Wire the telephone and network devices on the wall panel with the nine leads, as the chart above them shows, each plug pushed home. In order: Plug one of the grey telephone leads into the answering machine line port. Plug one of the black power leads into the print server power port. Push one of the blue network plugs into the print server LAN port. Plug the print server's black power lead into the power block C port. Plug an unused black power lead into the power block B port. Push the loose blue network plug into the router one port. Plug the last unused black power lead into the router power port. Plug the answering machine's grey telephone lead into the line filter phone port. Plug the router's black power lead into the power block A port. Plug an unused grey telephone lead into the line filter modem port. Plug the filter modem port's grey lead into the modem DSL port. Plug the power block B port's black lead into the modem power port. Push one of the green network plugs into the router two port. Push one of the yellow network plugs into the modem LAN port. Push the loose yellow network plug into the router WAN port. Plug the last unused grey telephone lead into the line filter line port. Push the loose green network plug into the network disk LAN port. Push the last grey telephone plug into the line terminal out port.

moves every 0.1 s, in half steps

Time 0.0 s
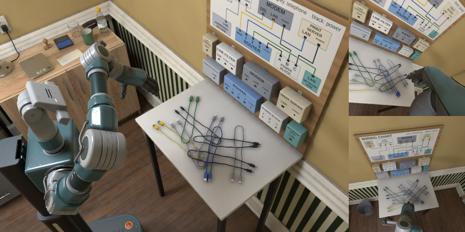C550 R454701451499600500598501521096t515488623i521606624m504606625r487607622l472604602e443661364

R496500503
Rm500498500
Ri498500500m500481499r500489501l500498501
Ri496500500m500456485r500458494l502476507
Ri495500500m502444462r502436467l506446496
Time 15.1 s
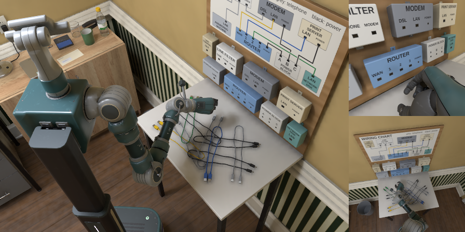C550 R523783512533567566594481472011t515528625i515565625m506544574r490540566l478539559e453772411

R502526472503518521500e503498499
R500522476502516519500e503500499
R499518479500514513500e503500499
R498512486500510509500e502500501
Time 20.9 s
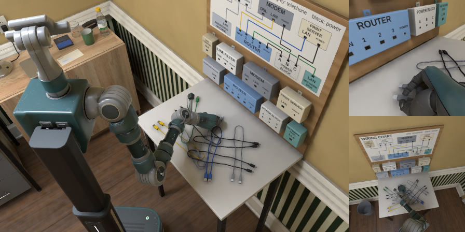C550 R526808507529572563592497461000t516537623i517559624m507545563r490541556l478541551e456771410

R493436510500502500500r499502499e515496505
R488422521500506500500i500495499e513502524
R481412535499516502500t501506499e504510557
R473406549499524502500t501508498i501492498e494518592
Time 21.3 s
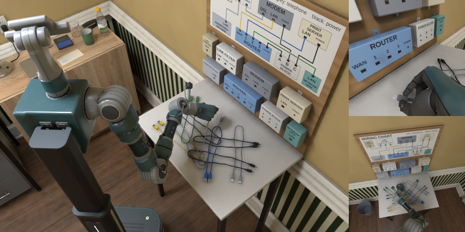C550 R525795509531572562591497458001t516536623i516560624m507545562r490543555l478542551e458772415

R467406562499532502500t501510497i501490497e489516623
R462418571498536504500t501512496i502487496e484506641
R456438583500538504500t502514495i503486495e500490646
R456464594501538503500t502516494i503484494e501476644
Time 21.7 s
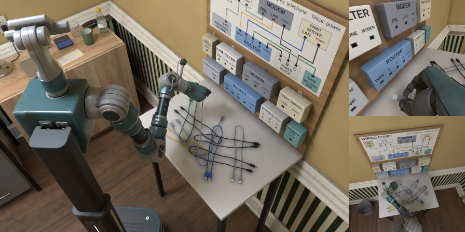C550 R517776525544573552577499436000t516537623i516559625m507545562r490543555l478542551e456773442

R465494598501538503500t503517493i503483493e487468640
R480522590501532503500t503516494
R507542565499524502500t502509497i501489496
R528544540499516502500t502506498i501492497
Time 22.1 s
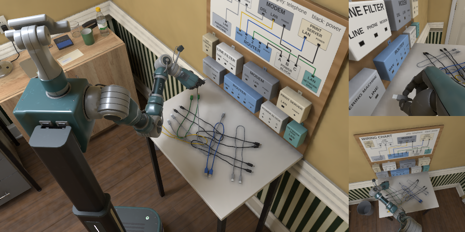C550 R514778541553574541561500421000t516538623i516559625m507545562r490543555l478542551e453766467

R537532524t502509497i501490497
R531518519502502501500t503512496i502487496
R522508515t502511496i501488496
R515502511t502506498i501492497
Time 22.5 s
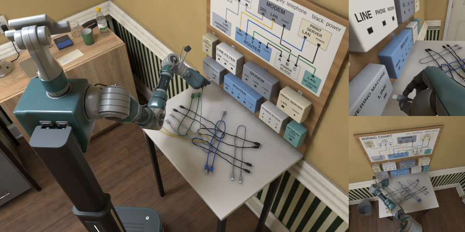C550 R521784547555574538557500418000t516537623i516559625m507545562r490543555l478542551e455762472

hold
Ri501493498
hold
hold
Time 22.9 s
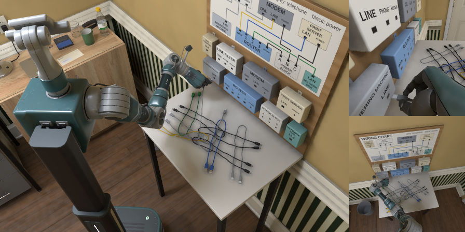C550 R523784548555574538557500418000t516537623i516560625m507545562r490543555l478542551e456762473

hold
R499498506491508500500
R501496512482514500500
R502496514487512500500t502508498i502491497
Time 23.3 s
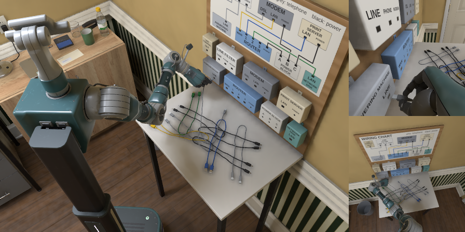C550 R523784549557577531553495415000t517537623i516560625m507545562r490543555l478542551e456758478

R506498510t502507498i501492497
R508498502
R506496501
R504496502i501492498
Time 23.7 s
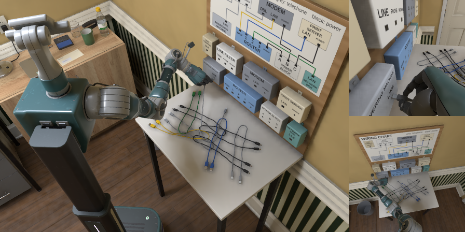C550 R525785551557577528551493414000t517537623i516560625m507545562r490543555l478542551e457756481

R503498504
R501498503
Ri501491497
Rt502509497i502488496
